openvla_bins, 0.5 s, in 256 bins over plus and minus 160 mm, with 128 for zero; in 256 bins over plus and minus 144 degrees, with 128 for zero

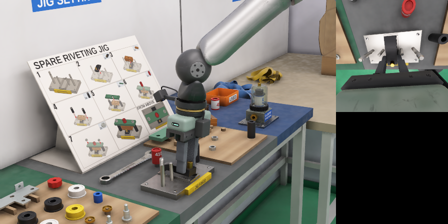R 41 119 1105, -6 97 25, 57 -17 81, 30. Camera 495, -4 -95 -30

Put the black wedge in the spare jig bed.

129 132 131 130 128 127 45
